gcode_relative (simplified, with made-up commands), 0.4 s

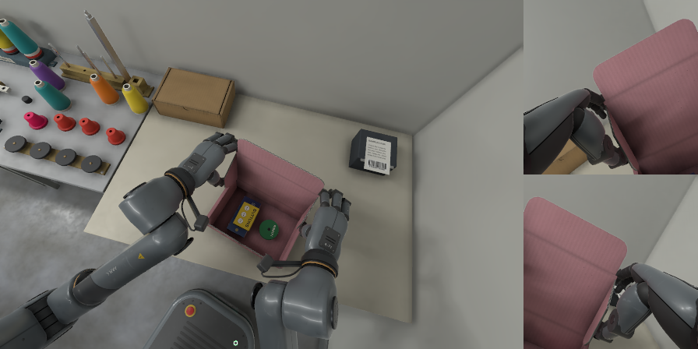R 599 -81 173, 47 21 -86, 88 -5 47, 71, tips 16 3 124, 28 90 125, 6 91 125, -17 91 121. L 595 147 172, 47 -17 -87, -88 -9 -46, 71, tips 17 -3 124, 28 -91 125, 6 -90 125, -16 -90 121. Base. Camera 410 -21 695, 35 16 -92, 51 -86 5

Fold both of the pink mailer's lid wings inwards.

T1 G91 G1 X-1.3 Y8.7 Z-3.6 A18.6 B11.6 C19.7 S59.3
T1 M100 (thumb) -0.5 5.6 -0.2
T1 M100 (index) -0.3 -6.0 0.0
T1 M100 (middle) 0.0 -6.2 0.0
T1 M100 (ring) 0.3 -5.2 0.0
T2 G91 G1 X1.2 Y-9.0 Z-2.2 A-19.7 B10.8 C-20.2 S59.3
T2 M100 (thumb) -0.9 -4.3 -0.1
T2 M100 (index) -0.2 4.3 0.0
T2 M100 (middle) 0.0 6.1 0.0
T2 M100 (ring) 0.3 5.2 0.0
